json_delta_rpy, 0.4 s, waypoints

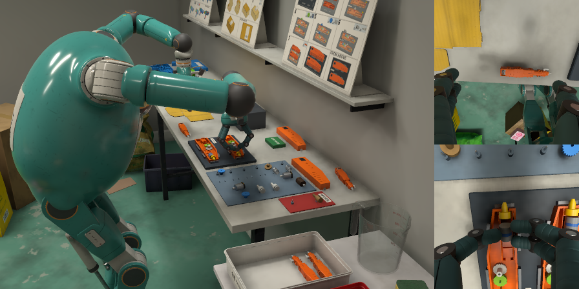R 459 -74 30, 1 -15 -99, -100 0 -1, 10, tips 0 -15 129, 12 13 130, -12 13 130. L 368 272 106, -1 0 -100, 0 -100 0, 126, tips 0 75 145, 12 -74 147, -12 -74 147. Base. Camera -22 -1415 661, 27 88 -39, 95 -30 -2

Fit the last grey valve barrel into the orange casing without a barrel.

{"right": {"position": {"x": -0.6, "y": -2.7, "z": -3.6}, "rotation": {"roll": 0.1, "pitch": -0.1, "yaw": 0.1}, "grip": 0.00, "thumb": {"thumb_x": 0.0, "thumb_y": 2.7, "thumb_z": -1.6}, "index": {"index_x": 0.0, "index_y": -2.1, "index_z": -0.9}, "middle": {"middle_x": 0.0, "middle_y": -1.9, "middle_z": -1.2}}, "left": {"position": {"x": 0.0, "y": 0.2, "z": 0.0}}, "base": {"forward": 0.0, "left": 0.1, "turn_left": 0.0}}
